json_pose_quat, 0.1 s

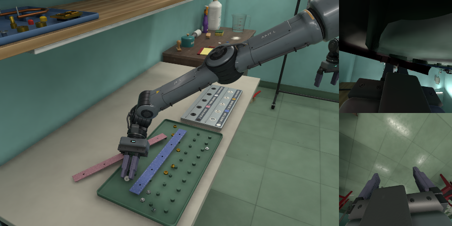R 527 -268 46, 0 0 -100, 0 -100 0, 94. L 113 836 26, -77 35 -54, -42 -91 0, 15. Base. Camera -502 835 627, 83 -19 -52, -23 -97 -1
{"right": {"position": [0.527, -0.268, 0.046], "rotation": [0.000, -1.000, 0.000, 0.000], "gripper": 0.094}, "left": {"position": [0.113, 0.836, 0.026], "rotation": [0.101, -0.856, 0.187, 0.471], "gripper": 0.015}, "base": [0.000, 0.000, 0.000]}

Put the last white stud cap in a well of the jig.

{"left": {"rotation": [0.101, -0.856, 0.187, 0.470], "gripper": 0.030}}
